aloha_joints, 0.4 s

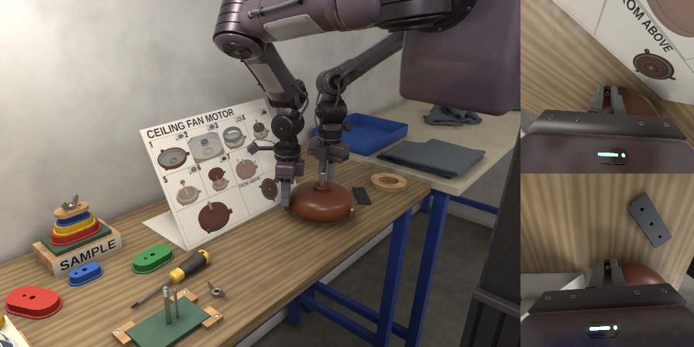R joints 71 31 -110 86 -59 -15 48, 442 -148 51, 0 0 -100, -99 -11 0, 13. L joints 79 8 -123 78 -54 -4 18, 442 30 51, 0 0 -100, 59 -81 0, 13. Torso joints 924. Base. Camera -215 796 577, 64 -65 -41, -71 -70 1
[1.374, 0.137, -2.148, 1.354, -0.938, -0.072, 0.311, 0.12, 1.240, 0.548, -1.920, 1.505, -1.024, -0.255, 0.832, 0.12, 0.924, 0.000, 0.000, 0.000]

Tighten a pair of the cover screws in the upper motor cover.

[1.318, 0.175, -2.058, 1.347, -0.998, -0.135, 0.684, 0.12, 1.315, 0.512, -2.036, 1.503, -0.961, -0.189, 0.452, 0.12, 0.925, 0.000, 0.000, 0.000]
